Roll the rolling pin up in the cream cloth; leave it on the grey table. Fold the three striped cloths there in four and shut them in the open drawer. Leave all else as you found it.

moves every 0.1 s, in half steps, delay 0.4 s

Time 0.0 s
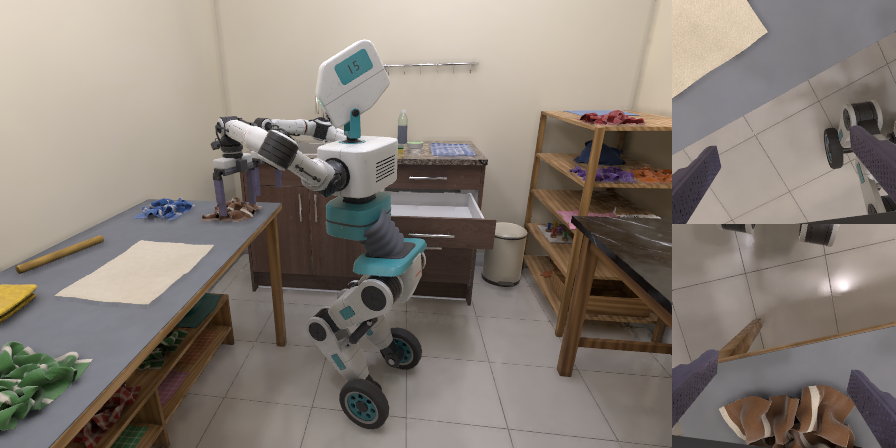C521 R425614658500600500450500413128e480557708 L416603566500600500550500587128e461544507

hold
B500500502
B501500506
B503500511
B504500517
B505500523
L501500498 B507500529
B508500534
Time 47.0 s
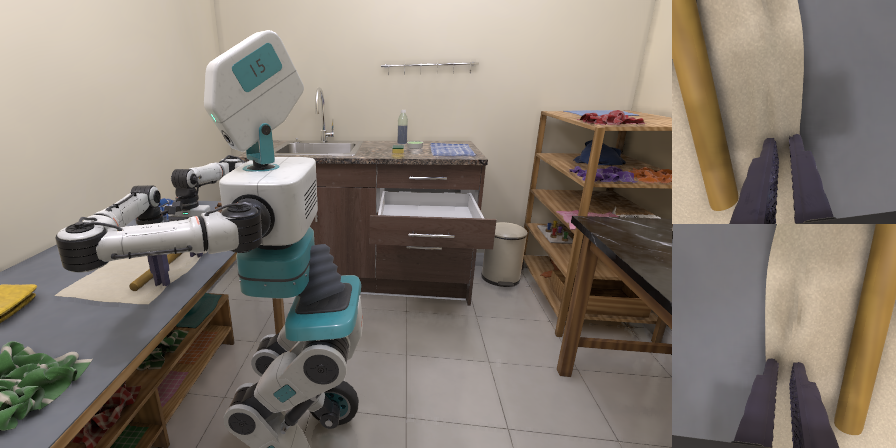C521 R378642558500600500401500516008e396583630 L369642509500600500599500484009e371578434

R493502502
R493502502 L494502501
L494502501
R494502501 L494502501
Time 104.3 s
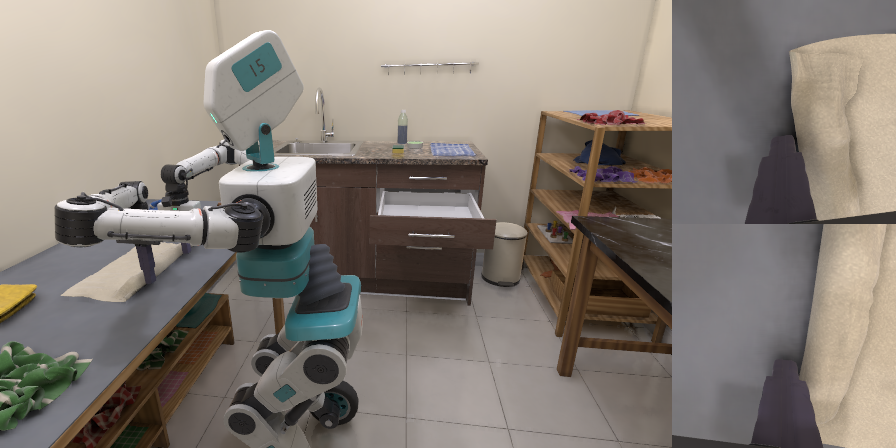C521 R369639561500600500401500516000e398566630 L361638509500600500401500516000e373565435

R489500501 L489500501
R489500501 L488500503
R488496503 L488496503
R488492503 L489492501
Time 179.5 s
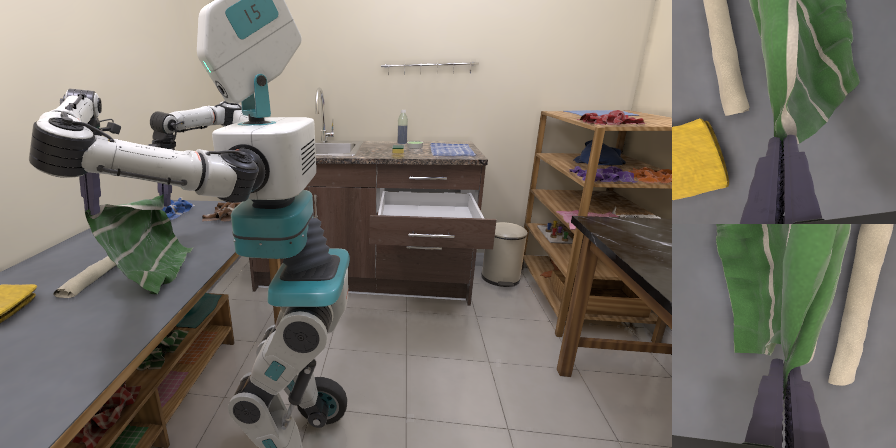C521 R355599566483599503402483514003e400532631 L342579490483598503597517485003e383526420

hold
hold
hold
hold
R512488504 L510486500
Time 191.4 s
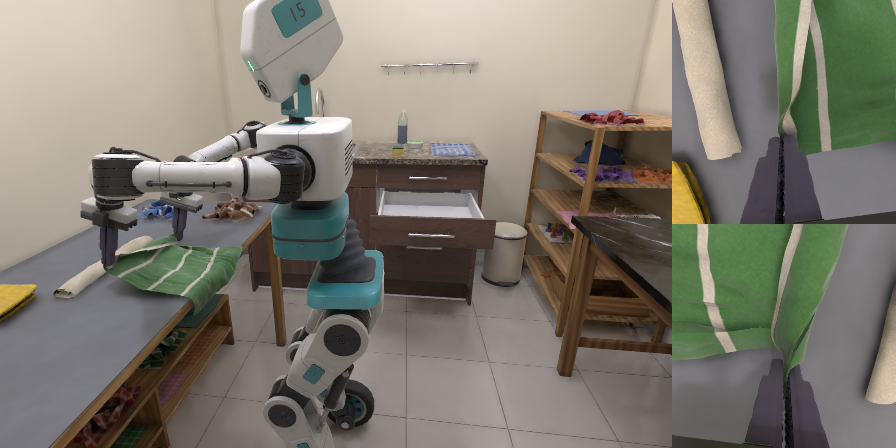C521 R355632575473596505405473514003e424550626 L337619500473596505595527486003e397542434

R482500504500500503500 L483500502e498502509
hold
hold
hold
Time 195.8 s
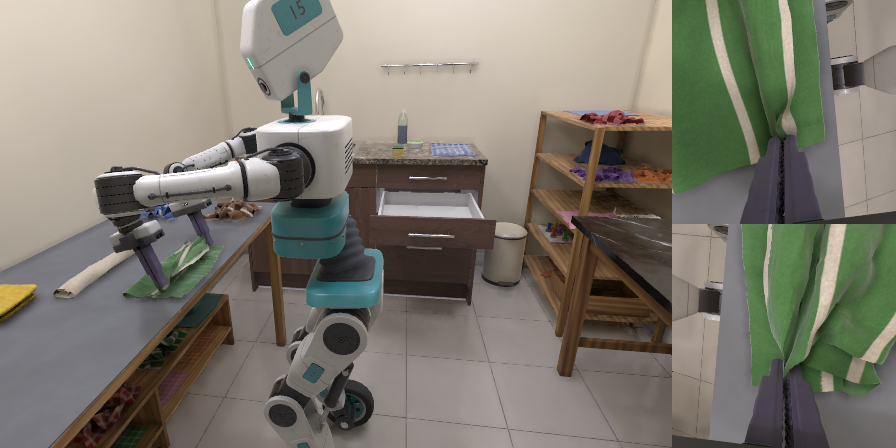C521 R385636571530595496406530514003e421556621 L376634494530595497594470486002e396551435

hold
R500502490500500503500
R498506480501500506500
R498510473501500506500
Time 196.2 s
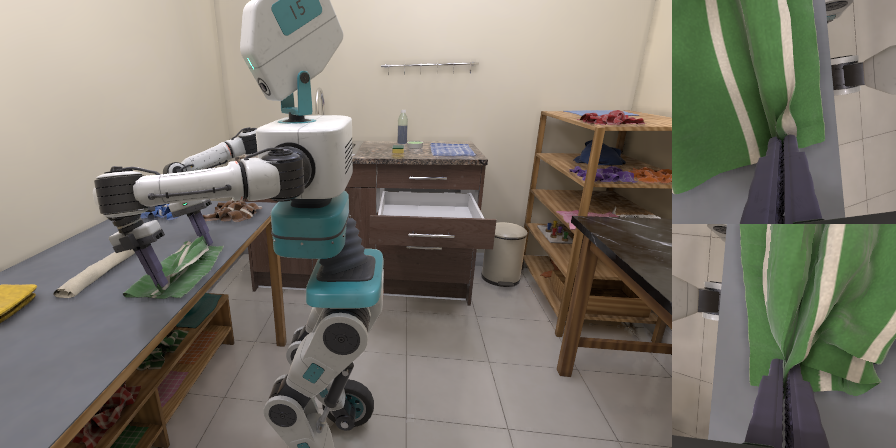C521 R385636571530595496406531514003e420556621 L377634494530595497594470486002e396551435

R500512472499500507500
R499510476499500507500
R498506483501500506515
R497504490
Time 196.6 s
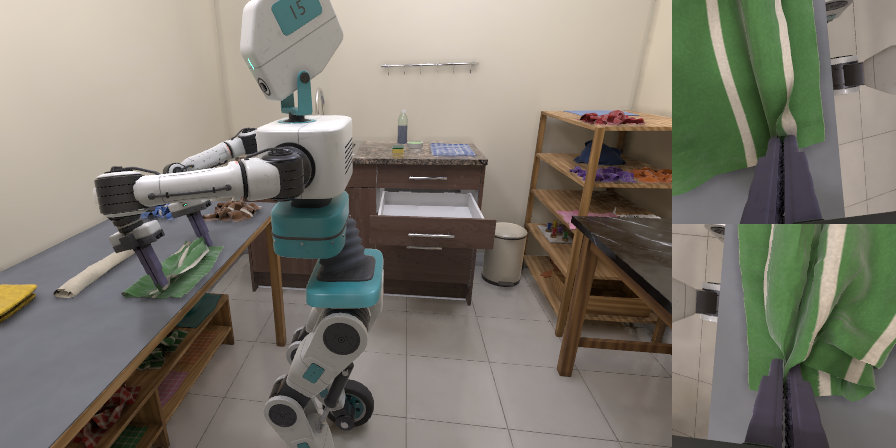C521 R385637569529596497405529515003e420556620 L377634494530595497594470486002e396551435

hold
hold
hold
hold
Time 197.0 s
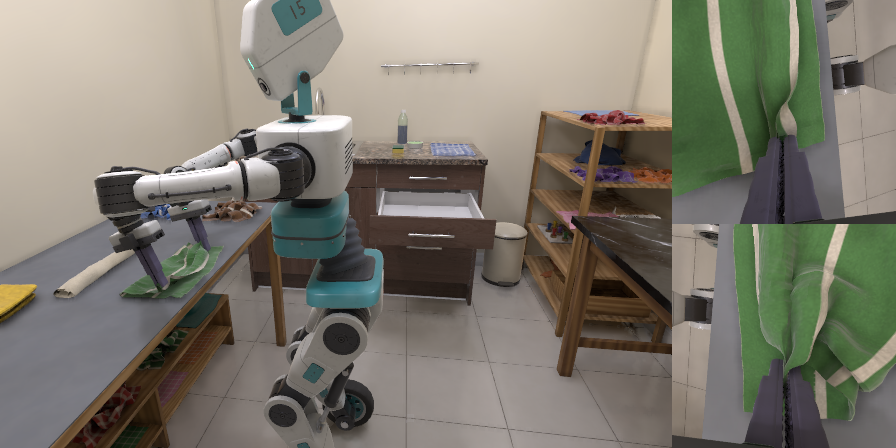C521 R385639564524597497404525514003e419557618 L377634494530595497594470486002e396551436

R500500500500500500521
hold
hold
hold
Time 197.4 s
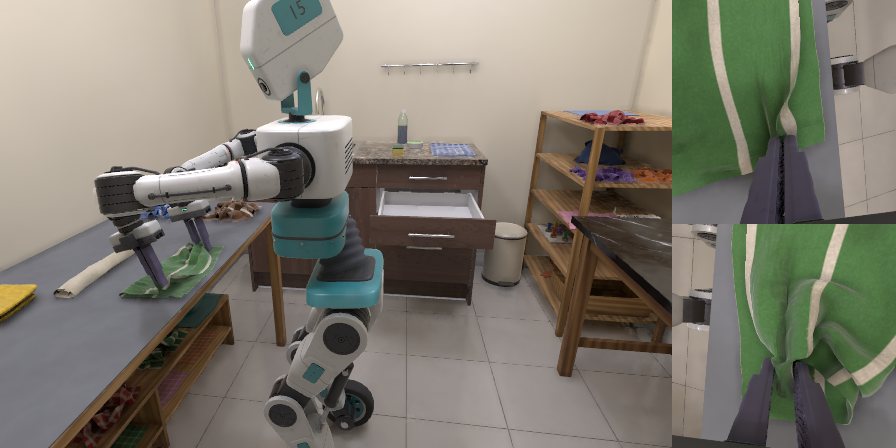C521 R384639563524597497404524515018e419557618 L376634494530595497594470486002e396551436

R502496501500500500505
R503482505502500504500
R506462512501500508504
R508440519502500514500
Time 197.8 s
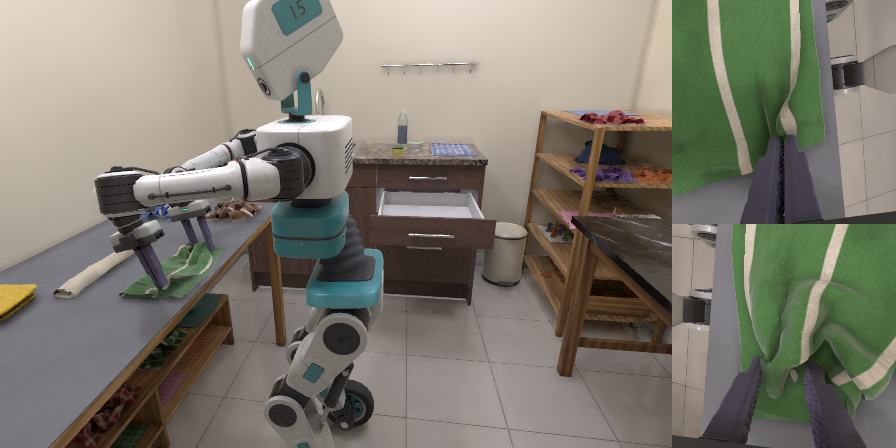C521 R384639563524597497404524515039e419557618 L376634494530595497594470486002e396551436

R510426523502500520500
R511428521504500518500
R509442517503500512500
R505470509501500506500
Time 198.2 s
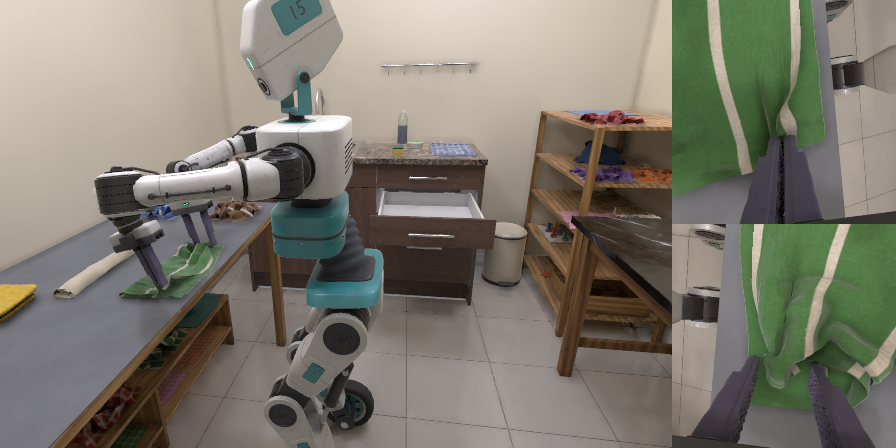C521 R385633565519598498403519515048e420554621 L376634494530595497594470486002e396551436

R502492504
hold
hold
hold
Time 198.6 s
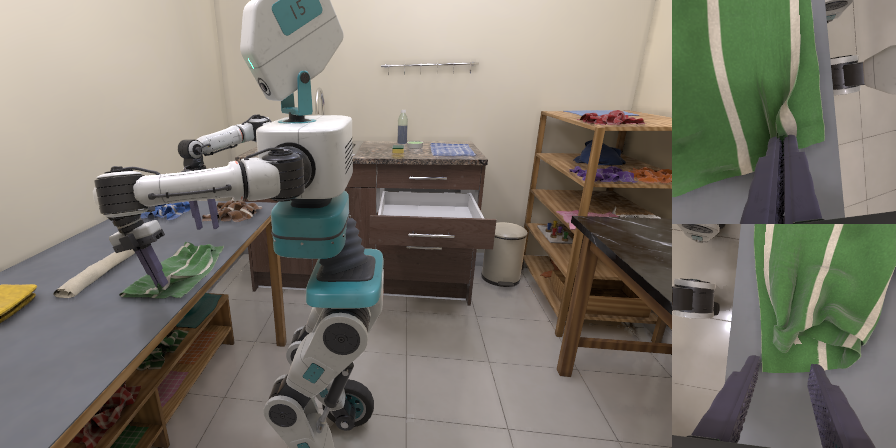C521 R387619569507600499401507515048e427546629 L377634494530595497594470486002e396551435

hold
hold
hold
R501500498
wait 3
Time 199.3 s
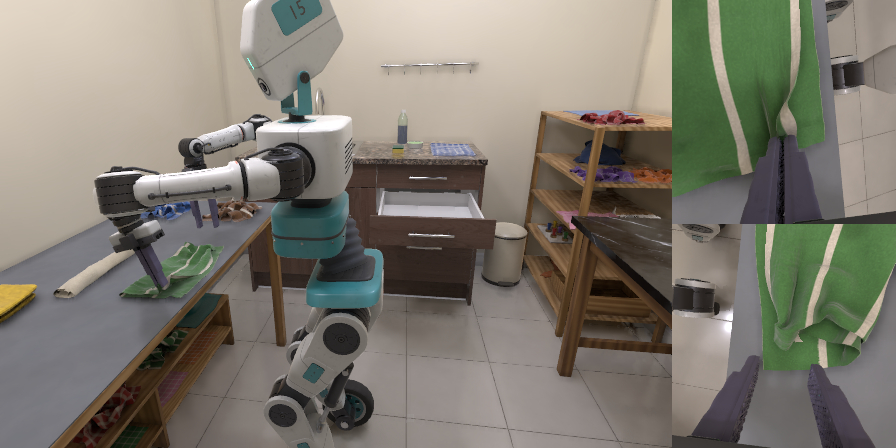C521 R387619569507600499401507515048e427545630 L376634494530595497594470486002e396551436

L476490504501500506500
L451480507502500514500
L430472511502500520500
L419468512503500522500
L414466511504500524500e494474521
L420468511504500524500e495474519
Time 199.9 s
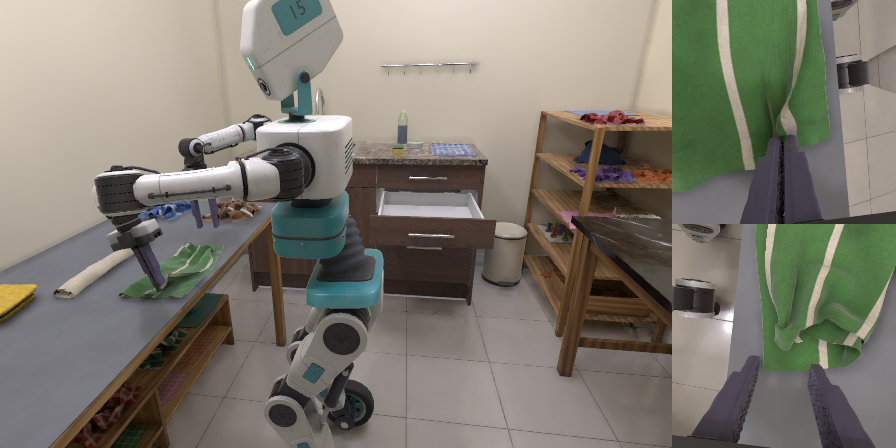C521 R388619569507600499401507515048e427545630 L373632495527596497595472486002e396551436

Re500494500 L439474510502500520500e497486513
L459482506502500514520
L479492504
hold
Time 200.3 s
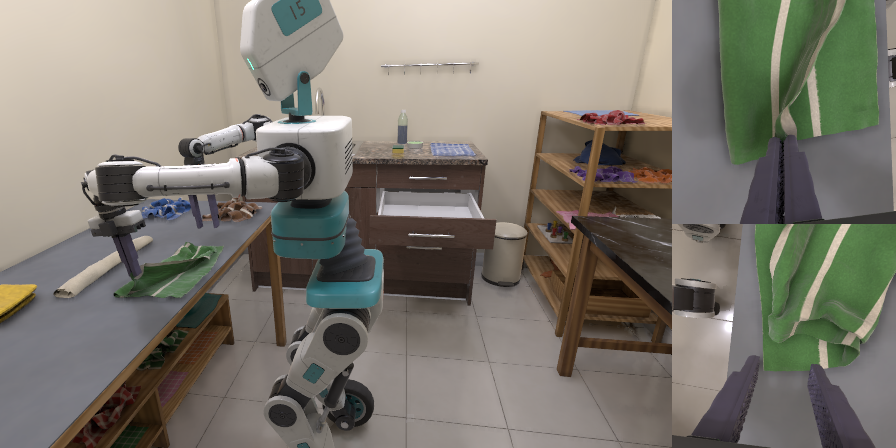C521 R387619569507600499401507515048e427545630 L356625497512599499598488485002e395547440

hold
L500500500500500500521
hold
hold
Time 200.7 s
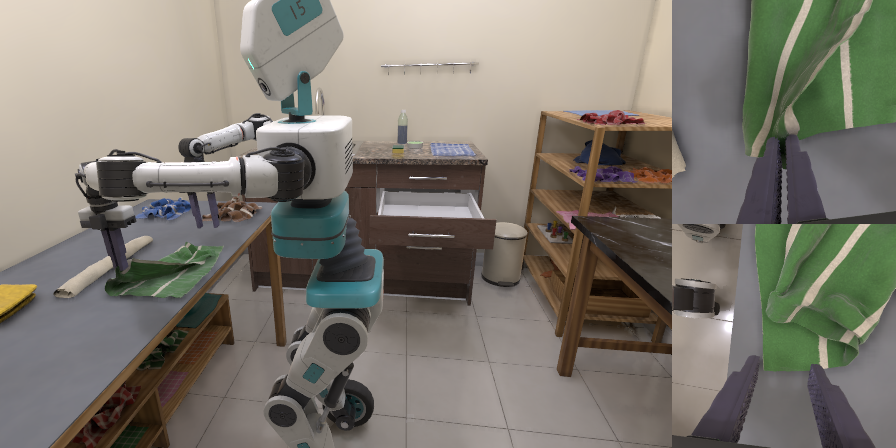C521 R388619569507600499401507515048e427545630 L348622498504600500599497485006e394545442

hold
L500496500
R500504503 L500478500
R501508506502500501500 L503464500
R502516507500500503500 L514478498
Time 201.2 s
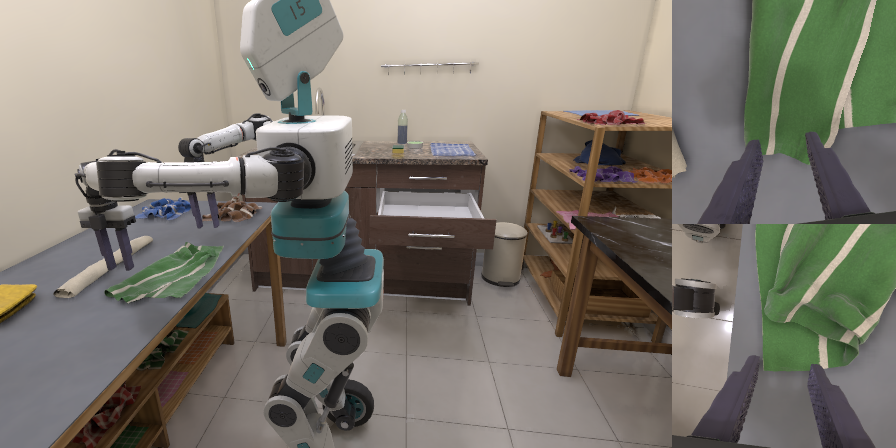C521 R387619569507600499401507515048e427545630 L348622499504600500599497485044e394545442

R501520508500500503500 L527504495
R501526511500500503500 L547522492500500503500
R502528514501500506497 L566532491e514504453
R503530515 L580540489e517502452
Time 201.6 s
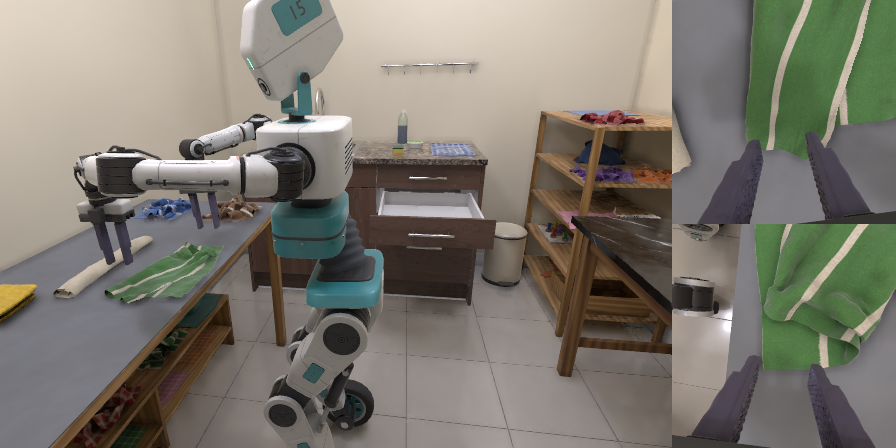C521 R388620570506600500401506515048e427545630 L348617499503600500599497485044e394543441

R502530514501500506500 L586542489500500500500
R502530514502500504496 L585542486500500500500
R501524511500500503500 L580538489502500501500
R501520511500500503500 L567532492
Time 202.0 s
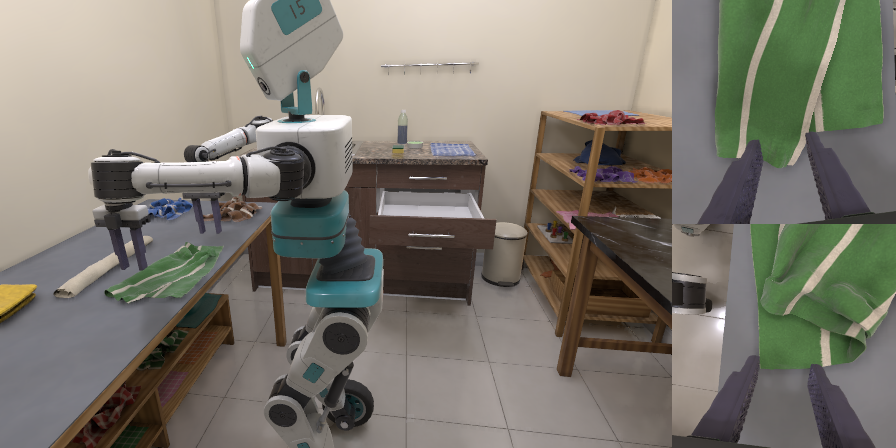C521 R388626573503600500401503515048e429547632 L360622497502600501599499485044e397543434

R501516508 L549524493500500500500
L527514495
hold
R500500500
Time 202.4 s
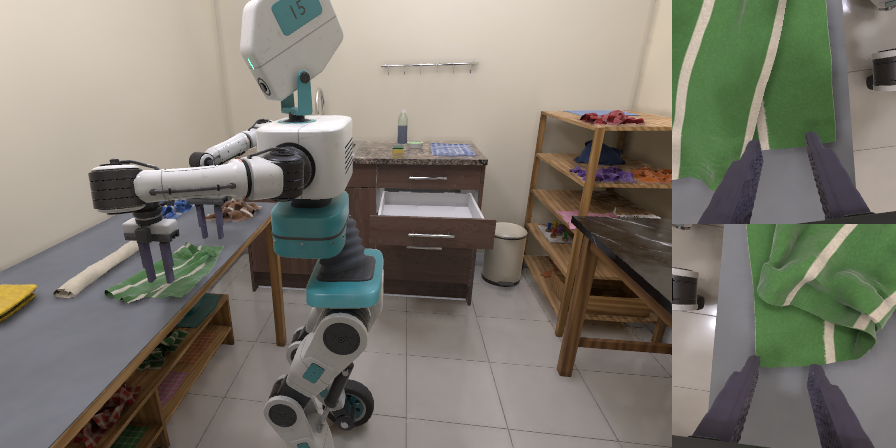C521 R388632575501600501401501515047e431550634 L376630495500600501599500486044e400546425

hold
hold
hold
hold
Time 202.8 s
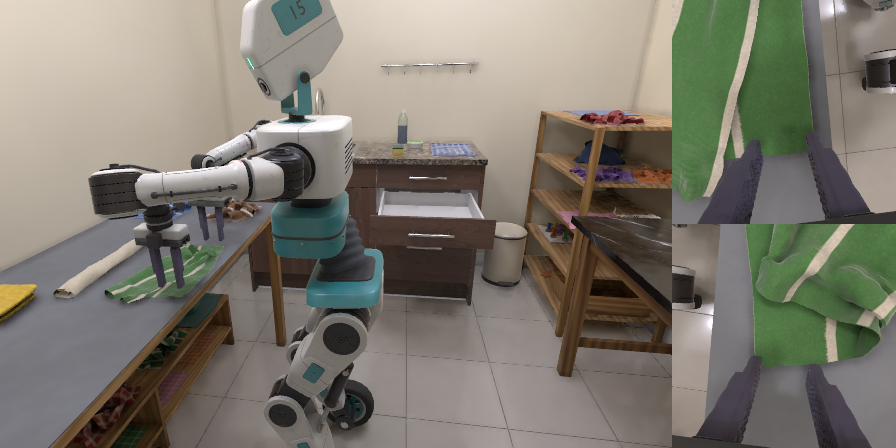C521 R388634576500600501401500515044e432551635 L383634494500600501599500486044e402547423

R500508497500494500500 L500506500
R501514496500488500500 L500514500
R499520494500484500500 L500522500
R497522495500482500500 L500522500
R498522496500486500500 L500522500
R500520497500490500500 L498520499e496504505
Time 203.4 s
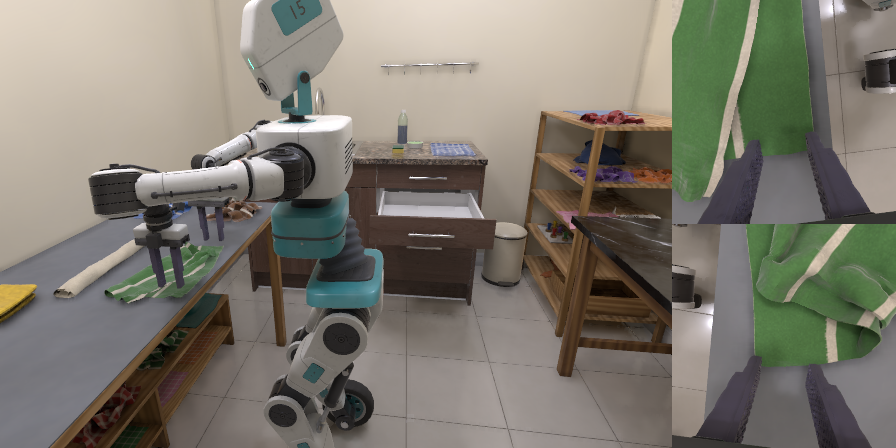C521 R388634576500600501401500514044e432551635 L383634494500600501599500486044e401547423

R501514498 L500514500
R500510500 L500510500
R500508500 L500508500
R500506500 L500506500
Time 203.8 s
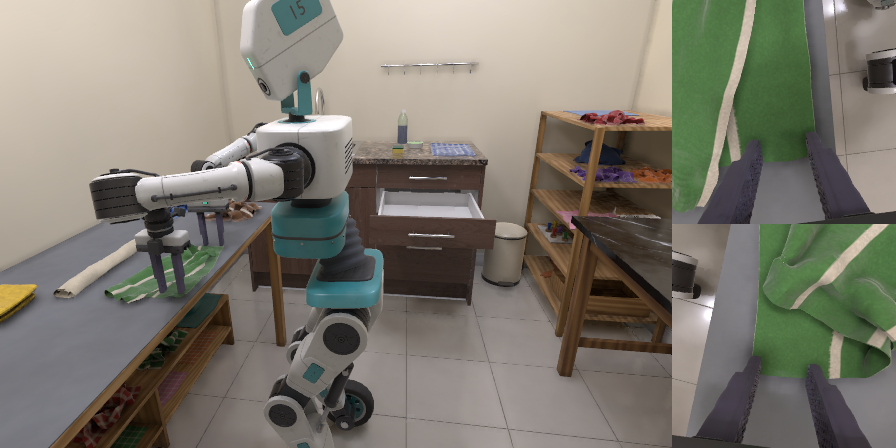C521 R388639575500600501400500502044e430553634 L383639494500600501599500486044e401550423

R501504498500500500497
hold
hold
R500504500500500500509
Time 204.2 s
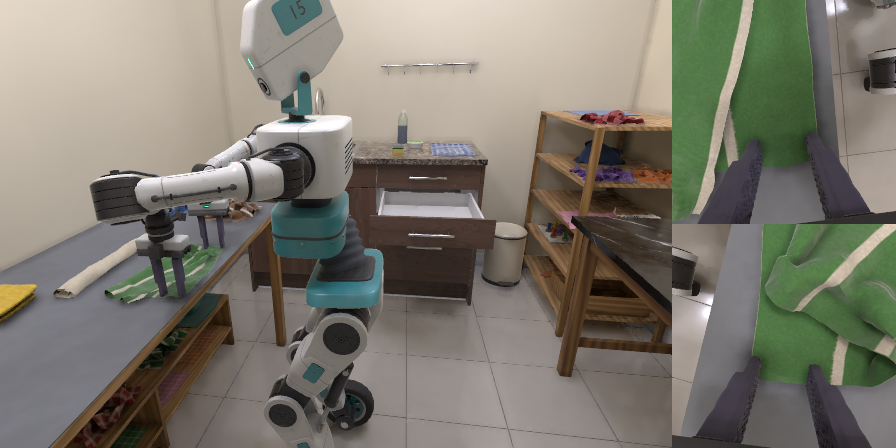C521 R388641575500600501400500499044e430554633 L383641494500600501599500486043e401550424

hold
hold
hold
hold
hold
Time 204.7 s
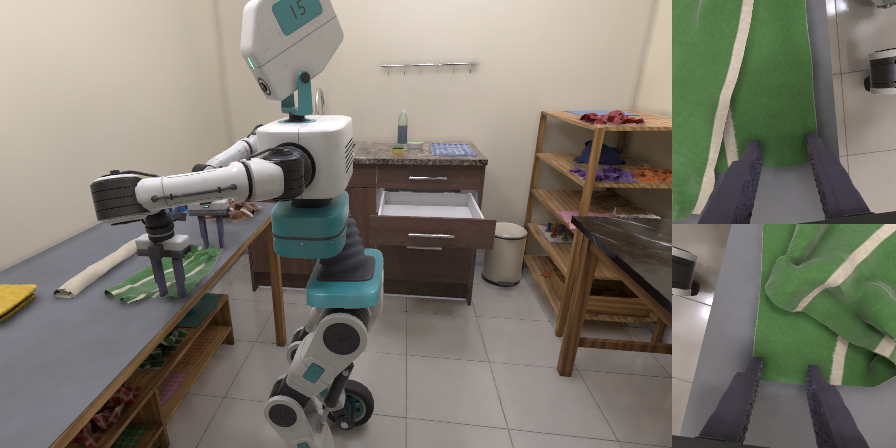C521 R388641575500600501400500499042e430554633 L383641494500600501599500486044e401550424

R500504500500500500493 L500504500500500500493
hold
R498504499 L498504499
R498504499498500499504
hold
R500504500500500500500
R498504499500500500495 L497504500500500500494
R496504499 L496504499
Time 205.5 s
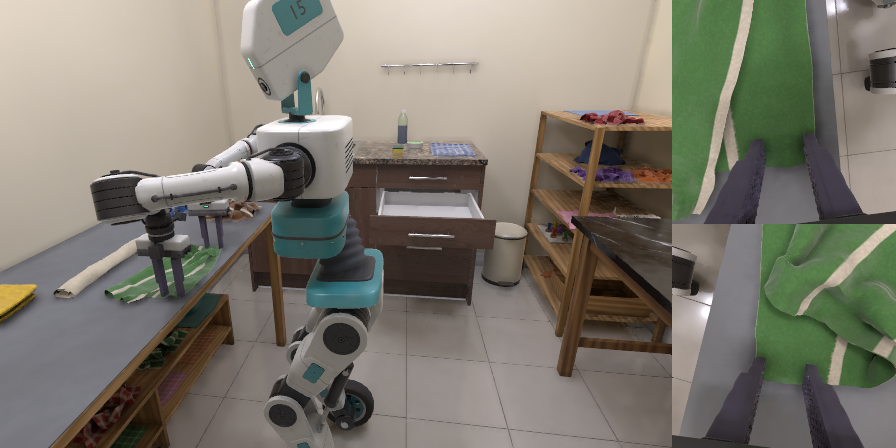C521 R388641575500600501400500499037e430554633 L383641494500600501599500485037e401550424

R494504501500500500490 L494504501500500500494
R493504499 L492504501
R493504499500500500492 L492504501500500500494
R492504501 L492504501
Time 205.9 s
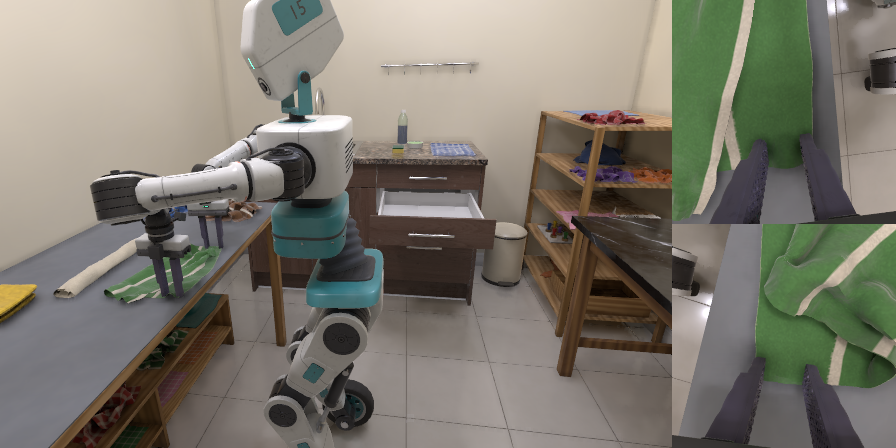C521 R388641575500600501400500499037e430555633 L383641494500600501599500485032e401550424

R492504501500500500495 L493504499500500500494
R490504500 L490504500
R492504501500500500495 L492504501500500500495
R492504501 L490504500
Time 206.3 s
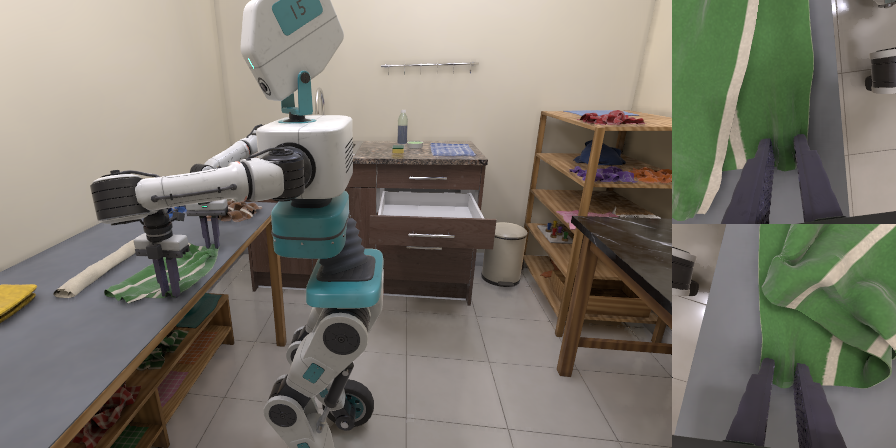C521 R387641575500600500400500499019e430555633 L382641494500600501599500485020e401550424

R492504501500502500496 L492504501500500500497
R489504501 L490504500
R492504501502500501495 L492504501500500503495
R492504501 L490504500
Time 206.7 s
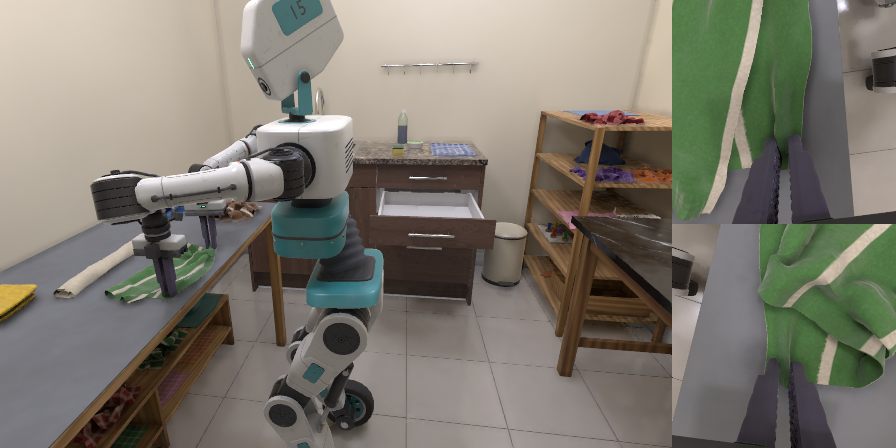C521 R386641575500600500400500498010e429555632 L380641494501600501599500485010e400551425

R492504501 L490504500500500500500
R492504501 L492504501
R492504501 L492504501
hold
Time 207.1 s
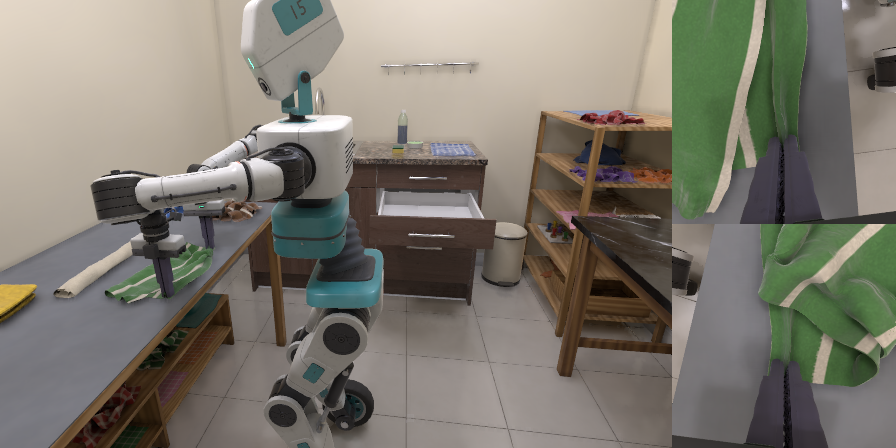C521 R385641575501600501400501499002e429555631 L379641494500600501599500485003e400551425

hold
hold
R496490502 L497488500
R496472502 L497470500
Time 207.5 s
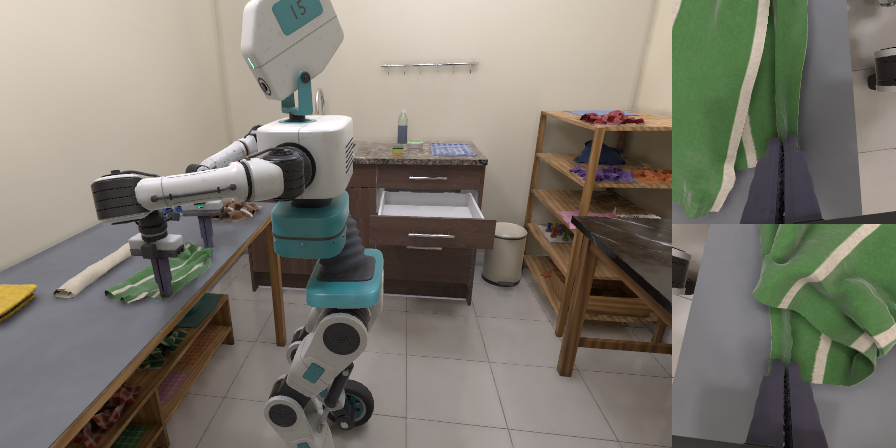C521 R383641575500600501400500498002e428555631 L378641494501600501599500485003e400551426

R503448500500504500500 L494448501
R506428499500510500500 L491430498e504464495
R506416499500512500500 L488416499e504456498
R507408501500512500500 L488410499e507456495
R510406500498510499500 L494406498
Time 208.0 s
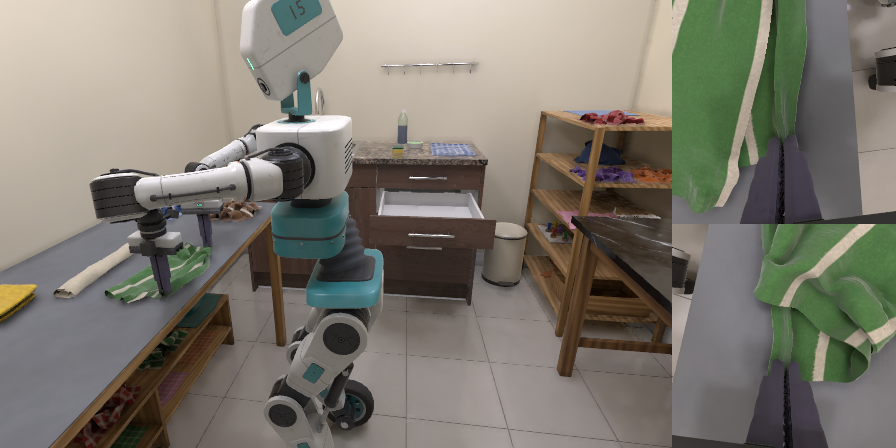C521 R383640575500600501400500499002e428554631 L378640494500600501599500485003e400549425

R508406499498508499500 L501406498
R508406499501506498500e505450497 L503404500
R510402500501506498500 L504402498
R511404499501506498500 L505404497e512456501
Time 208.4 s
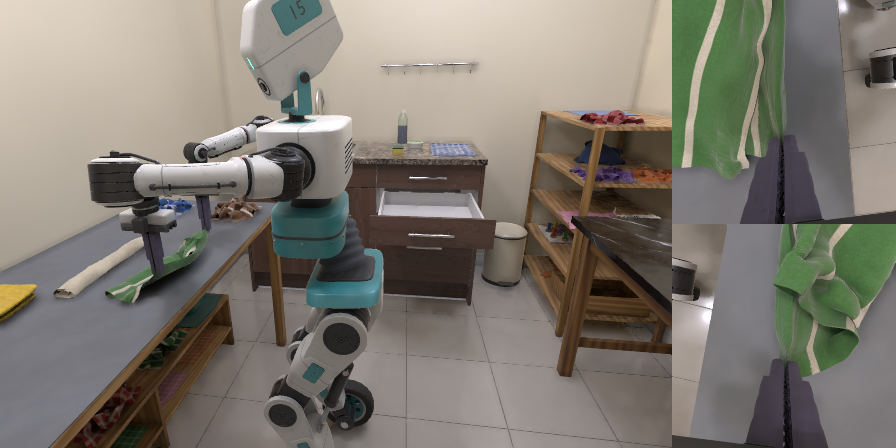C521 R384621575499600501400499507002e430546633 L375621494500600501599500485002e401541424

R511408499500504500500 L507408498e512456504
R514414498500502500500 L508416499e511460506
R517422498 L508422499
R524428496500502500500 L517428498499500502500
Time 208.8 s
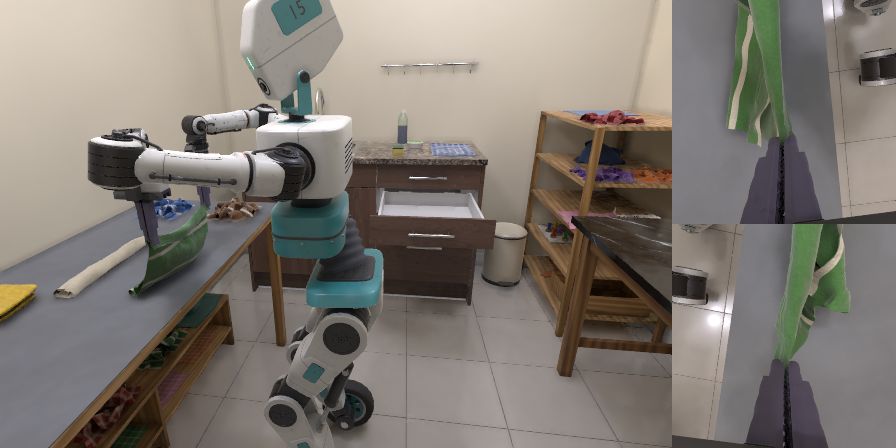C521 R386600575500600500401500512002e432535634 L376600494500600501599500485002e403532423

R531432494502502501500 L527432495500500503500
R541436494502500504500 L541436494502500504500
R549442493501500506500e529460505 L549440493502500504500
R551454494e537456509 L553454491499500504500
